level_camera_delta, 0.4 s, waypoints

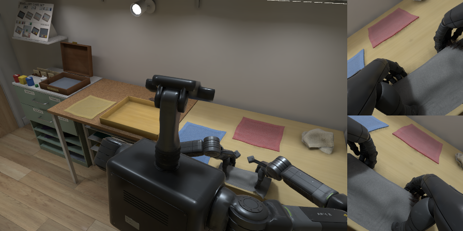R 375 834 761, -19 98 7, 35 0 94, 66, tips 15 6 124, 21 87 125, 4 87 125, -12 87 122, -27 88 110. L 259 834 825, 17 98 -12, -57 0 -82, 65, tips 15 -8 125, 21 -88 126, 4 -87 125, -13 -86 122, -27 -87 110. Base. Camera 1602, 0 54 84, 100 1 0

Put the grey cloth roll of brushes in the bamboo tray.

R500500498500500500469t500516500i500488500m500485500r500480500l499484500 L498500498500500500466t500483500i500519500m500520500r500517500l500517499 B500500500
